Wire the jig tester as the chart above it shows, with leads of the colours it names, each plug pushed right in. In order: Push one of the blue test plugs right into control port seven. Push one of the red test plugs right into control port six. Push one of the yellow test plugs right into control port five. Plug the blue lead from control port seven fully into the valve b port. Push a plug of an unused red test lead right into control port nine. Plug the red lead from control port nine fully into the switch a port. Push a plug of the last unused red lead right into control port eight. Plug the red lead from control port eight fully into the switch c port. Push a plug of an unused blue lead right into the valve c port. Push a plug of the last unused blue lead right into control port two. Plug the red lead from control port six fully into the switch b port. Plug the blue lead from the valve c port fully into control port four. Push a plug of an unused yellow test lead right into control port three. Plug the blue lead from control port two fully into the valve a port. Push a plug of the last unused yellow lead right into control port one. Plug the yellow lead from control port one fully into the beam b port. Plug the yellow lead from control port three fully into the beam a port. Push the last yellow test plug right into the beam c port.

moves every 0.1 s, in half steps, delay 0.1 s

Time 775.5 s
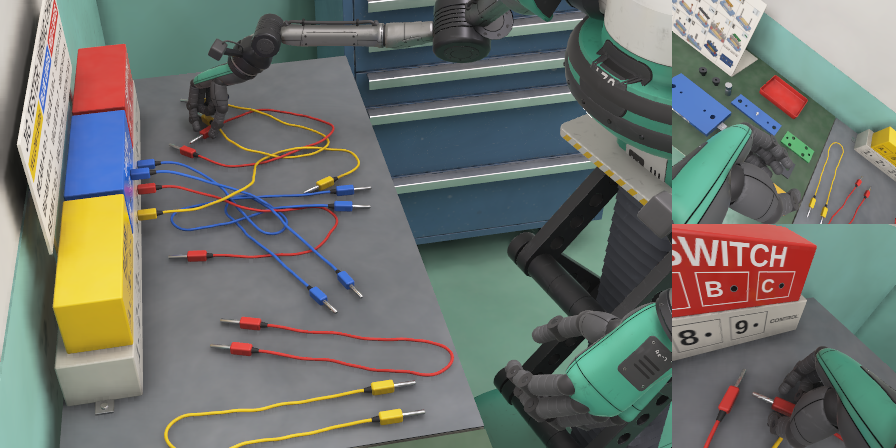C539 R431728611479592468423504563013t515527624i515567625m506543574r490540566l479539560e545677597 L538654395454557568558461572025t515474624i521433626m504433625r488432622l473431609e658606394

R505506505
hold
hold
Ri499500500
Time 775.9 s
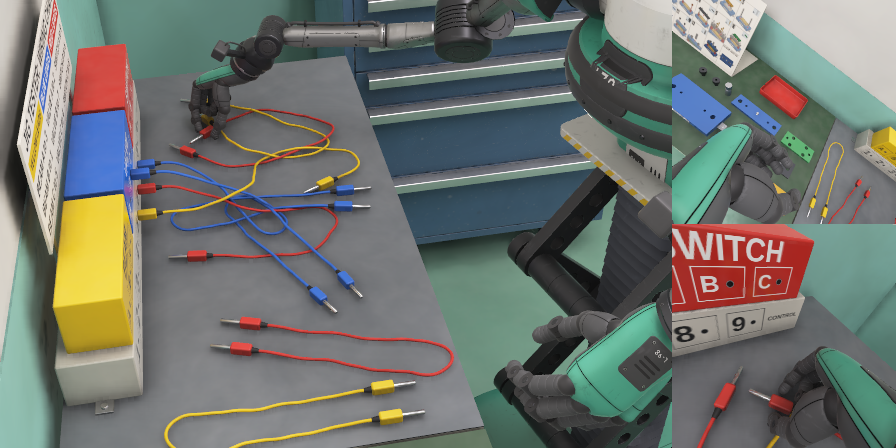C539 R432729611479592468423504563013t515527624i515567625m506543574r490540566l479539560e546677598 L538654395454557568558461572025t515474624i521433626m504433625r488432622l473431609e658606394

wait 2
R503502503
R503500505t500503500i499498500
R503500505t500505500i500496500
Ri500495500
Rt500504500i500495500
